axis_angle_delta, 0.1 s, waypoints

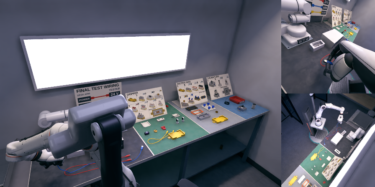R 572 112 129, 21 -1 -98, -4 -100 0, 0, tips 25 52 153, 26 80 156, 9 64 89, -15 61 79, -31 60 72. Base. Camera -249 291 921, 59 -68 -42, -75 -66 2

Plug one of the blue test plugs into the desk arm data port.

position: 4.6 0.2 -3.9; rotation: -0.01 -0.01 1.00 12.1; thumb: 0.1 0.9 -0.4; index: 0.2 -1.0 -0.6; middle: 0.0 0.0 0.0; ring: -0.1 0.1 0.0; little: 0.0 0.0 0.0
base: 0.0 0.0 0.0
